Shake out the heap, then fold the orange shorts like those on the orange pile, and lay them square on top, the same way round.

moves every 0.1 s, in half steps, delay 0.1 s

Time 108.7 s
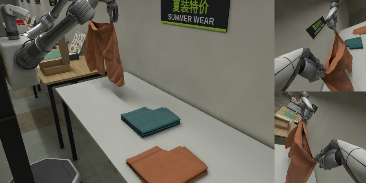C524 R449553666502599514510486599000t521560629i531562638m505546630r489549629e424526551 L396553736514599497404514523000t517460635i526447635m509445636r489449632e299563747

Rt501519488 Lt505460480
Rt501519488 Lt505460480
Rt501519488 Lt505460480
Rt501519488 Lt505460480
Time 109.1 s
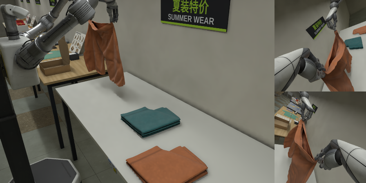C524 R449553666502599514510486599000t521560629i531562638m505546630r489549629e424526551 L396553736514599497404514523000t517460635i526447635m509445636r489449632e299563747

Rt501519488 Lt505460480
Rt501519488 Lt505460480
Rt501519488 Lt505460480
Rt501519488 Lt505460480
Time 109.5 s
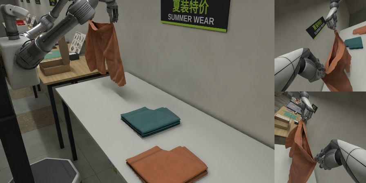C524 R449553666502599514510486599000t521560629i531562638m505546630r489549629e424526551 L396553736514599497404514523000t517460635i526447635m509445636r489449632e299563747

Rt501519488 Lt505460480
Rt501519488 Lt505460480
Rt501519488 Lt505460480
Rt501519488 Lt505460480
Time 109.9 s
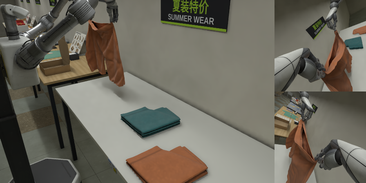C524 R449553666502599514510486599000t521560629i531562638m505546630r489549629e424526551 L396553736514599497404514523000t517460635i526447635m509445636r489449632e299563747

Rt501519488 Lt505460480
Rt501519488 Lt505460480
Rt501519488 Lt505460480
Rt501519488 Lt505460480
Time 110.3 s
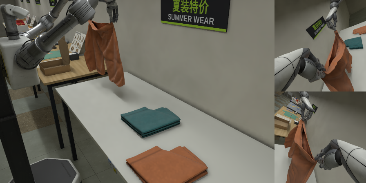C524 R449553666502599514510486599000t521560629i531562638m505546630r489549629e424526551 L396553736514599497404514523000t517460635i526447635m509445636r489449632e299563747

Rt501519488 Lt505460480
Rt501519488 Lt505460480
Rt501519488 Lt505460480
Rt501519488 Lt505460480
